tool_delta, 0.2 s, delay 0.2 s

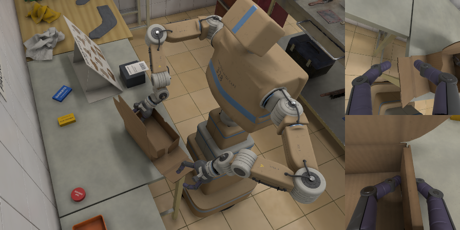R -157 1172 813, -63 70 -33, -51 -5 86, 4, tips 0 -9 145, 0 12 146. L 91 1083 493, -66 75 9, -48 -50 72, 42, tips 0 30 146, 0 -29 147. Base. Camera 1189, 4 80 60, 100 -5 0

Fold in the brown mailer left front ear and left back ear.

R497497500495499506497t500508497i500479490 L519499509497498504499t500500500i500500499 B500500500
